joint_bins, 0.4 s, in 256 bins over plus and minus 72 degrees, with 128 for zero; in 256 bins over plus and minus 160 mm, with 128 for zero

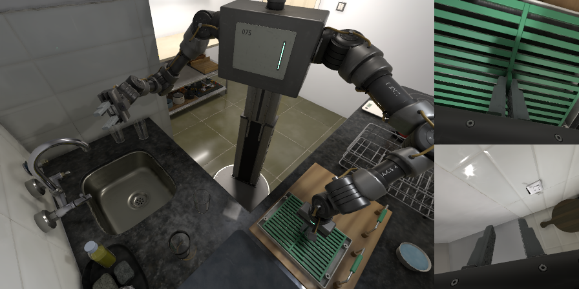R joints 12 38 0 111 -22 -3 -29, 619 -315 1256, 86 48 18, 4 28 -96, 36. L joints 74 48 -111 93 -57 -13 113, 463 379 898, 0 0 -100, -34 -94 0, 5. Torso joints 916. Base. Camera 876 198 1637, -63 -31 -72, -46 89 3

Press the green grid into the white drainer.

128 128 128 128 128 128 128 84 126 127 128 126 130 128 127 0 128 128 128 128
